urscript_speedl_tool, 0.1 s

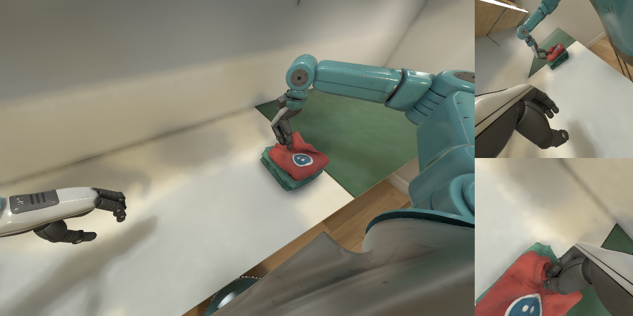R 167 383 376, 32 79 -53, -40 62 68, 0, tips 16 38 125, 22 52 126, 3 49 125. L -263 324 99, 0 100 0, -69 0 -72, 37, tips 15 -21 124, 21 -73 125, 4 -73 125. Base. Head -30 50. Camera 467, 0 77 64, 100 0 0

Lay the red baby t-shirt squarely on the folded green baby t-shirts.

speedl(in_tool([0.005, 0.019, 0.022, 0.00, 0.00, 0.00]), a=5) # right
rq_move(255) # right
set_thumb([0.000, 0.000, 0.000]) # right
set_index([0.000, 0.000, 0.000]) # right
set_middle([0.000, 0.000, 0.000]) # right
speedl(in_tool([0.000, 0.000, 0.000, 0.00, 0.00, 0.00]), a=5) # left
rq_move(158) # left
set_thumb([0.000, 0.000, 0.000]) # left
set_index([0.000, 0.000, 0.000]) # left
set_middle([0.000, 0.000, 0.000]) # left
set_base([0.000, 0.000, 0.00])
set_head([0.00, 0.00])
